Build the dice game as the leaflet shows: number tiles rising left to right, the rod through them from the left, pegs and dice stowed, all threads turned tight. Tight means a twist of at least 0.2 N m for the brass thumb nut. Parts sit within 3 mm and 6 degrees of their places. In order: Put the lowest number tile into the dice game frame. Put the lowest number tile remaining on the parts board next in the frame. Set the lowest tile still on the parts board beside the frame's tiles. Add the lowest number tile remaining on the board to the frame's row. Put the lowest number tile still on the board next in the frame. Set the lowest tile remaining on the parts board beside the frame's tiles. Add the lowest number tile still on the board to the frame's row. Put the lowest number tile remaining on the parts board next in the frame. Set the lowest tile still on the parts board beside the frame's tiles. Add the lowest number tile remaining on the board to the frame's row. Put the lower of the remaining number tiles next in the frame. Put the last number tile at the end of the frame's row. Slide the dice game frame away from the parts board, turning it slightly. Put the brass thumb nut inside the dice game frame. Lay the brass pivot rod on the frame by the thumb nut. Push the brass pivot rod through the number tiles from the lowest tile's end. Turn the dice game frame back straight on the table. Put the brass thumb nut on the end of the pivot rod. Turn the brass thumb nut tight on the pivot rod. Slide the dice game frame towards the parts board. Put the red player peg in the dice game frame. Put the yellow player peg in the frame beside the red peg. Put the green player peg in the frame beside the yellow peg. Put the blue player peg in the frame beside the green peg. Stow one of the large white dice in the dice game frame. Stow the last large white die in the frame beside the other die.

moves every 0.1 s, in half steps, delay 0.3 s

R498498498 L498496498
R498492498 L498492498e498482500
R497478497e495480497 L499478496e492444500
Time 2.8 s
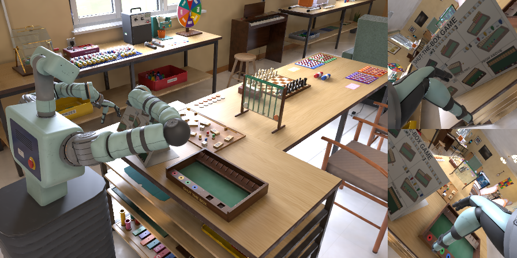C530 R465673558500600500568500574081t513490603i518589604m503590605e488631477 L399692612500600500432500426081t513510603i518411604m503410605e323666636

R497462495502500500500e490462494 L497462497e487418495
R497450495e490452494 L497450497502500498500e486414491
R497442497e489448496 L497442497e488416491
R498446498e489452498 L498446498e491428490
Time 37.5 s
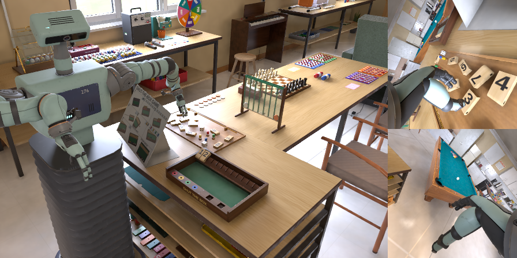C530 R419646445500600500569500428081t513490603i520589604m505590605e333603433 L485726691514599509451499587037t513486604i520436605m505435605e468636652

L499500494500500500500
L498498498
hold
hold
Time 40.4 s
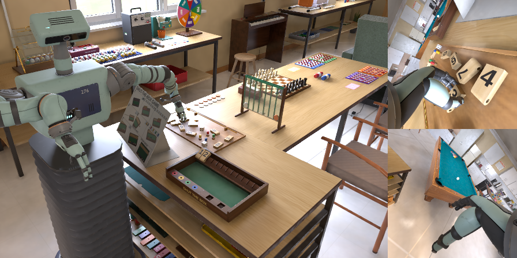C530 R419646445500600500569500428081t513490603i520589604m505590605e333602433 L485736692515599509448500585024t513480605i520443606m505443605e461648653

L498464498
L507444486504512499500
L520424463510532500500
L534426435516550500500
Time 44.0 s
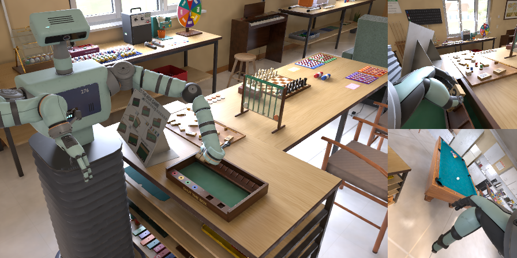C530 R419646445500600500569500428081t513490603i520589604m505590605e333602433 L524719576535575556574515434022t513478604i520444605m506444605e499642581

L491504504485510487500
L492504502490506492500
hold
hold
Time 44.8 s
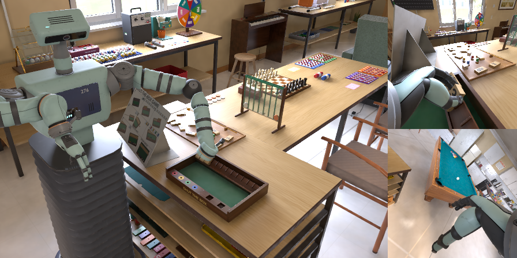C530 R419646445500600500569500428081t513490603i520589604m505590605e333602433 L523721576546577544569500427022t513478604i520443605m506443605e500641589

L498496498t500501500i500499500m500499500
L498494498t500501500
L496494499t500501500i500498500m500498500
L496492501t500502500i500497500m500498500
L493480504500498498500t500505500i500495500m500495500
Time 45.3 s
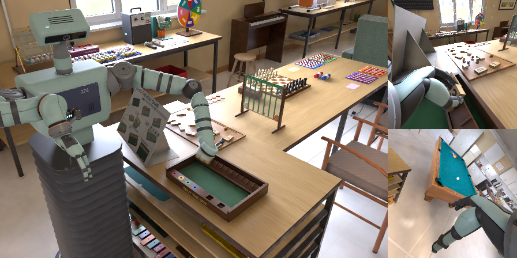C530 R419646445500600500569500428081t513490603i520589604m505590605e333602433 L523721576546577544569500427024t513479604i520443605m505442606e500641588

L487466515495492497500t500504500
L484468555484478491500
L484476598472462486500
L486486624465448481500t500501500
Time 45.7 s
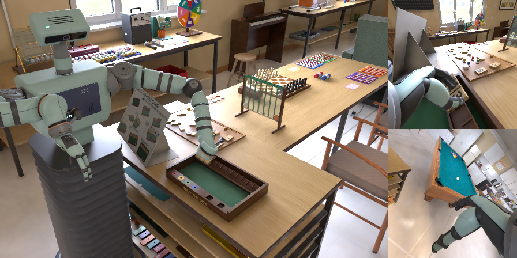C530 R419646445500600500569500428081t513490603i520589604m505590605e333602433 L522719576546577544569500428030t513482604i520439605m506439606e500639589

L485492633459440481500
L485494633456432479500
L482494627454426478500
L470494620454422480500
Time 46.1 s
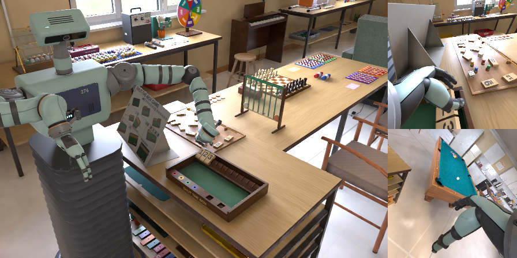C530 R419646445500600500569500428081t513490603i520589604m505590605e333602433 L519714594543580541584480450035t513484604i520437605m505436605e496631614

L460496612455420482500
L451500599459424483500
L447502590463426484500
L444504585466428485500
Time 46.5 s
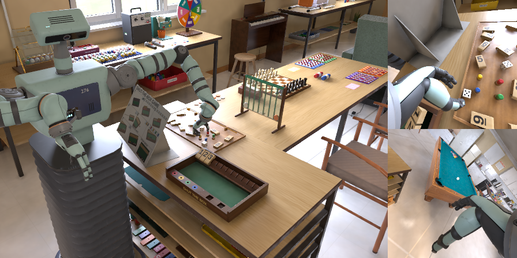C530 R419646445500600500569500428081t513490603i520589604m505590605e333602433 L514714622536587535591459510036t513485604i520437605m505436605e483613635

L439506584470428486500
L433506585471426488500
L426508591469420489500
L424510598469416489500
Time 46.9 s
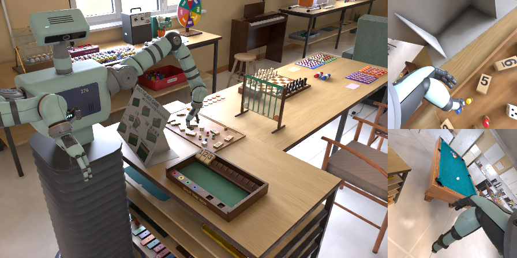C530 R419646445500600500569500428081t513490603i520589604m505590605e333602433 L502715641528592527563461567036t513485604i520437605m505436605e476600638

L423510602471416490500
L421510602473418492500
L421512602478422493500
L423518594483432496500e465598545
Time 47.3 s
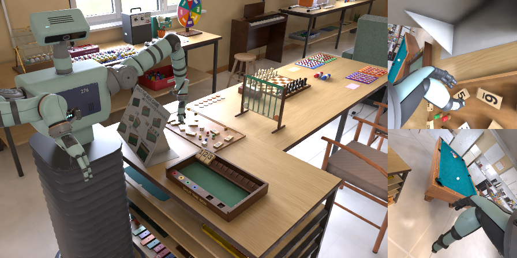C530 R419646445500600500569500428081t513490603i520589604m505590605e333602433 L487718660521596520508478597036t513485604i520437605m505436605e475606641

L433530575485446497500
L450540552489458498500
L473542525496474499500
L489534505500488500500
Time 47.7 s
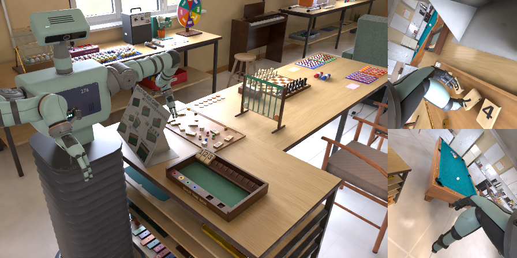C530 R419646445500600500569500428081t513490603i520589604m505590605e333602433 L471721682515598514452495588036t513485604i520437605m505436605e473627648

L497518497
L499504496
L497498497500500500500
hold
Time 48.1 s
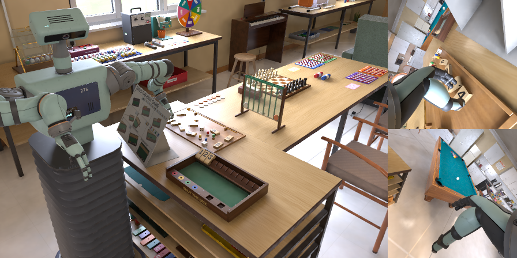C530 R418646446500600500569500428081t513490603i520589604m505590605e333602433 L464730689513598511435500576036t513485604i520437605m505436605e465640652

L498498500t500499500m500501500
L498508500t500495499i499503499m500503499
L498516498t500499500i499500500m500501500
L497518497t500495500i500502500m500503500
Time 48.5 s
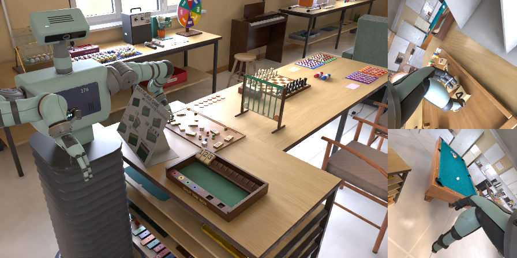C530 R419646445500600500569500428081t513490603i520589604m505590605e333602433 L464731688513598512435500576036t513485604i520437605m505436605e465641652

L500516498t500501500i500499500m500500501
Li500501500m499500500
L498502498t500501500m500498500
hold
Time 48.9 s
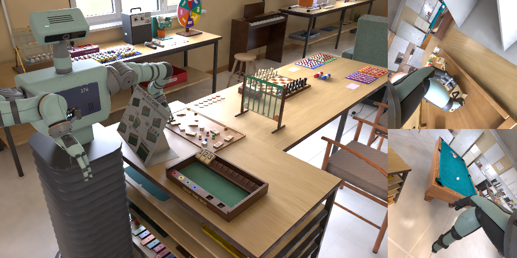C530 R419646445500600500569500428081t513490603i520589604m505590605e333602433 L464734688513598512435500576031t513482604i520438605m505438605e464643653

hold
hold
Lt500497500i500503500m501502500
Lt500496500i500504500m500503500
Li500504500m500504500
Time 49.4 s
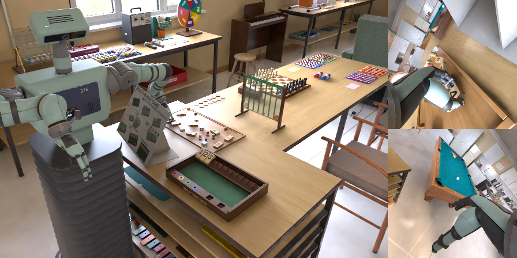C530 R419646445500600500569500428081t513490603i520589604m505590605e333602433 L464735689513598512435500576030t513482604i520439605m505440605e463645653

Lt500496500i500504500
Lt500497500i500501500m501500500
Lt500492498i500502499m500501499
Lt501487497i499505499m500504499
Lm500505499
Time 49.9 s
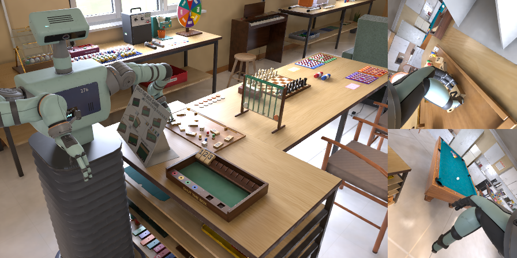C530 R419646445500600500569500428081t513490603i520589604m505590605e333602433 L464735688514598512435500576025t513480604i520443605m505443605e464645653

L500492498t501488497i499507499m500506499
L500474500i500508498m500507498
L505450493502506500500
L518430473506524501500
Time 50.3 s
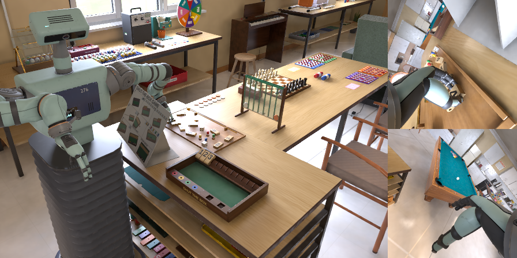C530 R419646445500600500569500428081t513490603i520589604m505590605e333602433 L464735688514598512435500576023t513477604i520442605m505442605e464645653

L536426451511542502500
L557442425515556501500
L572462410517564502500
L574474403520570506500
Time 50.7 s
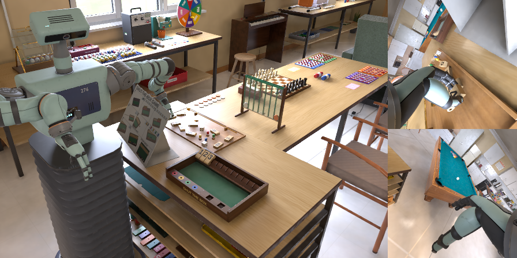C530 R419646446500600500569500428081t513490603i520589604m505590605e333602433 L466726686514598513441498581022t513478604i520443605m506443605e468634651

L572476403522574507500
L575476405525578509500
L575476405528580508500
L572476410530580507500
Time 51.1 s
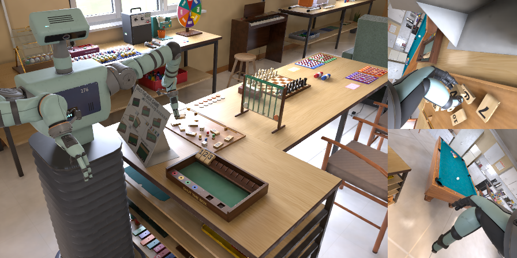C530 R419646445500600500569500428081t513490603i520589604m505590605e333602433 L481718668520596519483484597022t513478604i521443605m506443605e475611643

L571478414531576509500
L571480414533574511500
L567482415534572513500
L562482414536572514500
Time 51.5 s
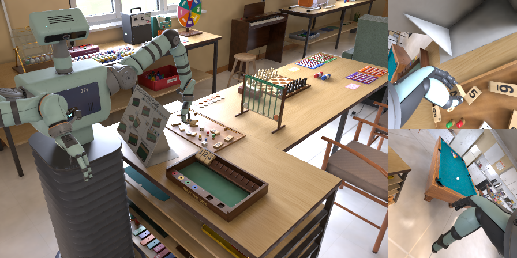C530 R419646445500600500569500428081t513490603i520589604m505590605e333602433 L497713647527593525541466584022t513478604i521443605m506443605e474598638

L559482408538572514500
L556484403542572515500
L545490393545572516500
L532494382545568516500
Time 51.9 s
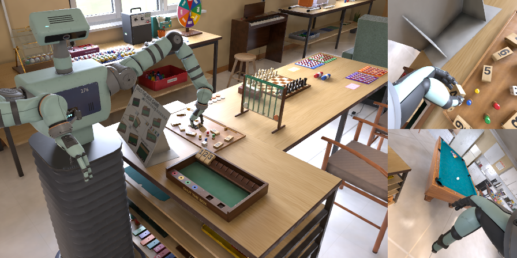C530 R419646445500600500569500428081t513490603i520589604m505590605e333602433 L512710628533589531582457538022t513478604i521443605m506443605e478602636

L522496372543564519500t502487497
L515498369541560519500
L512500372539554518500e555528348
L509504389534546515500e541506347
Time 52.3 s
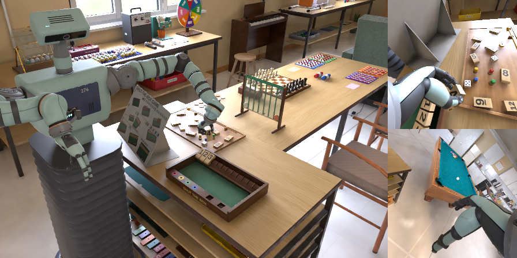C530 R419646445500600500569500428081t513490603i520589604m505590605e333602433 L523708606541583539591466477022t513478604i521443605m506443605e488628630

L510512409527536512500e520504366
L506520439518522508500e505508398
L501526469509512504500e499514434
L499520488502506502500e497512468
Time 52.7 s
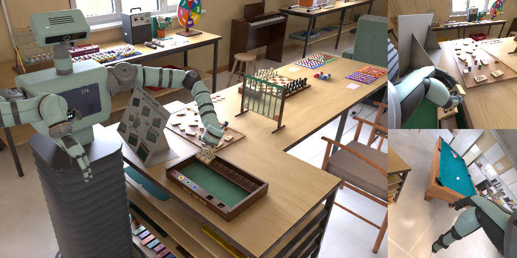C530 R419646445500600500569500428081t513490603i520589604m505590605e333602433 L527709579546577544576490436022t513478604i521443605m506443605e500636599

L498508498
L497500503500502500500t502491498i499505499m500504499
hold
L498496500
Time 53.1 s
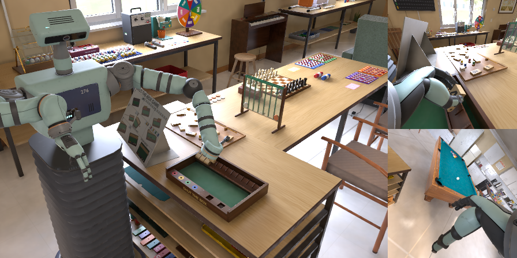C530 R419646445500600500569500428081t513490603i520589604m505590605e333602433 L528714570548575546569500428022t513478604i521443605m506443605e500638584

Lt501491498
L500500500501498504500
L506510499507490521500
L510518498511484530500
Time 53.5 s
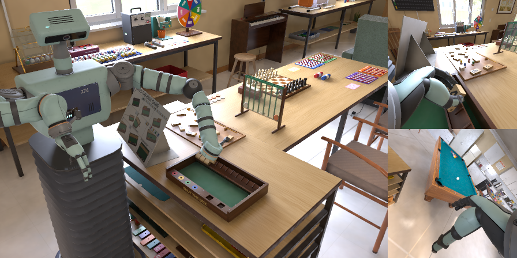C530 R419646445500600500569500428081t513490603i520589604m505590605e333602433 L528715570549575545568500427023t514478604i520443605m506443605e500638584

L508514498507490521500
L504508499t500489497m499505498
L500502500t500490498m499504499
L500498500497502497500t500491498i499505499
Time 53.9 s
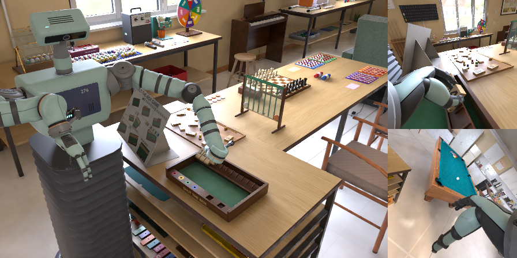C530 R419646445500600500569500428081t513490603i520589604m505590605e333602433 L529717570535578552572513432023t514478604i520443605m506443605e499642577

L495500503490508490500m500504499
L491504506484514485500
L491504504487510487500
L492502502490504492500t502489497i499506498m500506498
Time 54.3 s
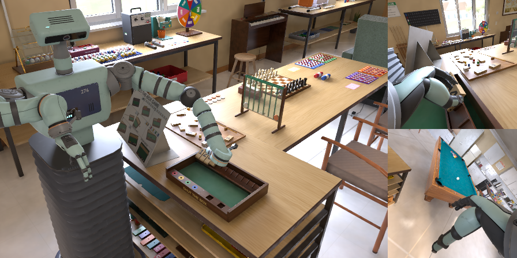C530 R419646445500600500569500428081t513490603i520589604m505590605e333602433 L530719570532579552572515433023t513478604i520443605m505443605e498644575

L496502501495502497500t501490498m500505499
Lt501491498i499505499
L498496500
Lm500505498
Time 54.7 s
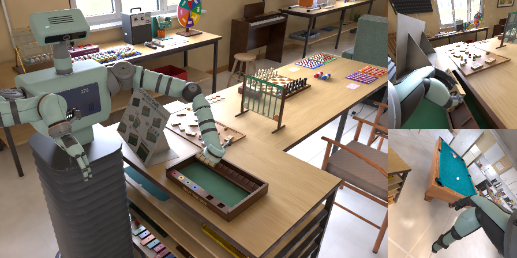C530 R419646445500600500569500428081t513490603i520589604m505590605e333602433 L528720570543580542568502427023t513478604i520443605m505443605e500642583

Lt501494498i500504499m500503498
L498496500t500498500i500501500m500501500
Lt500501500i500499500m500499500
L498494498t500501500i500498500m500498500
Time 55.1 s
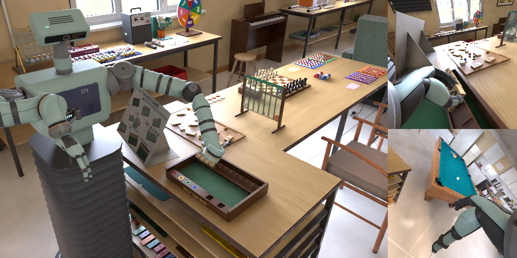C530 R419646445500600500569500428081t513490603i520589604m505590605e333602433 L528721570543580541568501427023t513478604i520443605m506443605e500642583

Lt500502500i500498500m500498500
L496494501t500502500i500497500m500497500
L494492501t500505500i500495500m500495500
L491478504500498500500i500496500
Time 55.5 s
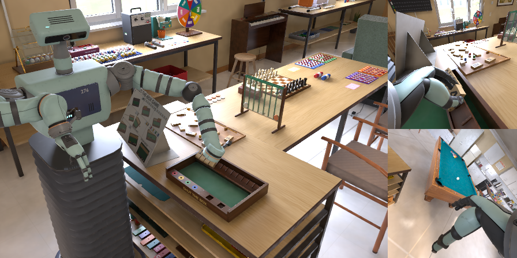C530 R419646445500600500569500428081t513490603i520589604m505590605e333602433 L528720570543580541568501427026t513480605i520441605m506441605e500642583

L483466516493492497500
L472468556480476494500
L460476595467460491500
L457486619458448487500
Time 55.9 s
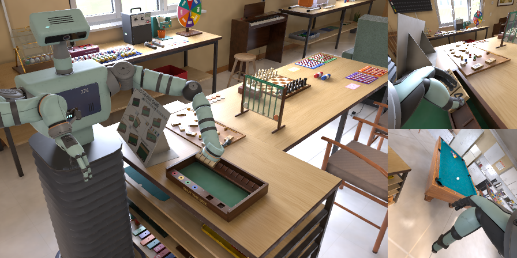C530 R419646445500600500569500428081t513490603i520589604m505590605e333602433 L528718570543580542568501427034t513484605i520437605m506436605e500640584

L460492628452436486500
L460494628448428489500
L456496623447424494500
L457500615448422498500
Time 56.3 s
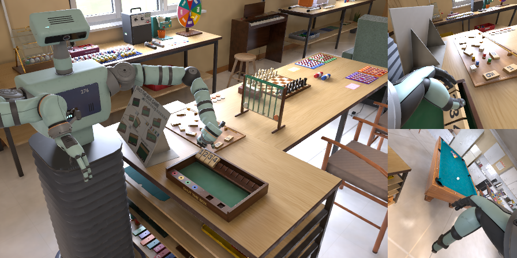C530 R419646445500600500569500428081t513490603i520589604m505590605e333602433 L520714587539585534584481449036t513485605i520436605m506436605e497632612

L458506610451422499500
L460510612455422500500
L459514618458422504500
L458520622463424507500
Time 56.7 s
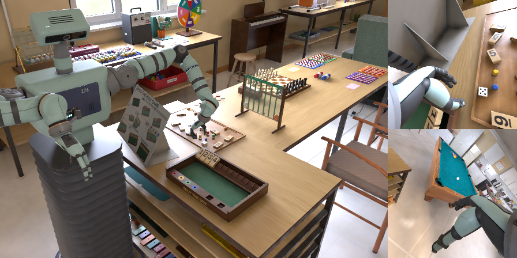C530 R419646445500600500569500428081t513490603i520589604m505590605e333602433 L510715614529594519594468512036t513485605i520436605m506435605e482612635

L462524620467430508500
L468534600474442504500
L474544574481456504500
L483544543488474503500
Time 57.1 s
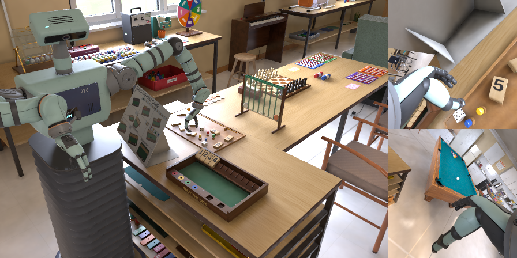C530 R419646445500600500569500428081t513490603i520589604m505590605e333602433 L501718638519598503570484570037t513485605i520436605m506435605e478608639

L491536514496488501500e501550504
L496522501
L500506498
hold
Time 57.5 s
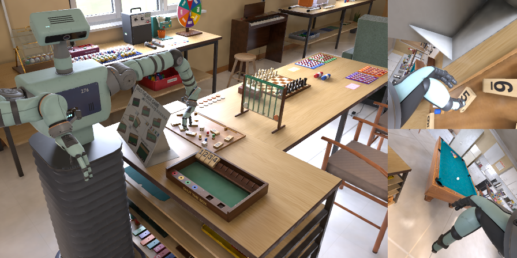C530 R419646445500600500569500428081t513490603i520589604m505590605e333602433 L496727654516598493542500591037t513485605i520436605m506435605e477624644

hold
hold
hold
L498506500
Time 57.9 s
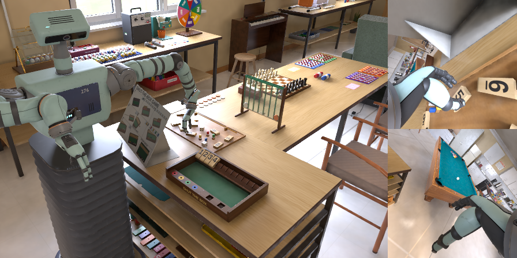C530 R419646445500600500569500428081t513490603i520589604m505590605e333602433 L495731654516599493541500591037t513485605i520436605m506435605e477628644

L498514498500498500500
L498518498
L498518500
L498510500
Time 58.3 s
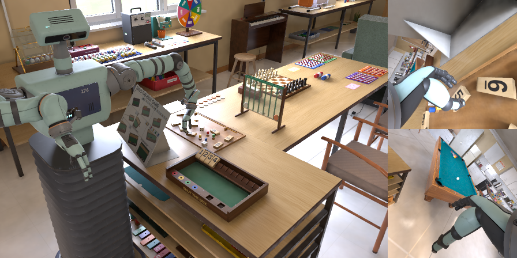C530 R419646445500600500569500428081t513490603i520589604m505590605e333602433 L495732654516599493541500591037t513485605i520436605m506435605e477629644

hold
hold
hold
Lt500494500i500505500m500505500
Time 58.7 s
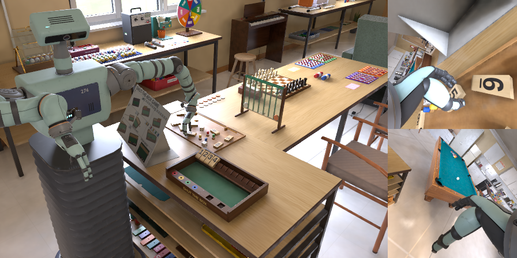C530 R419646445500600500569500428081t513490603i520589604m505590605e333602433 L495736654515599493540500592037t513485605i520436605m506435605e477633644

hold
Lt500494500i500505500m500505500
Lt499495500i500505500m500505500
Lt500498500i500502500m500502500
Lt500493498i500504499m500503499
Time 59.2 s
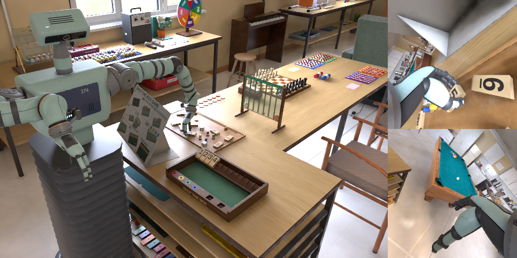C530 R419646445500600500569500428081t513490603i520589604m505590605e333602433 L495736654516599493540500592029t513481605i520440605m506439605e477633644

Lt501487496i499505498m499505498
Lt501487496i499506498
L498486500t501487497i499507499m500507498
L498464500
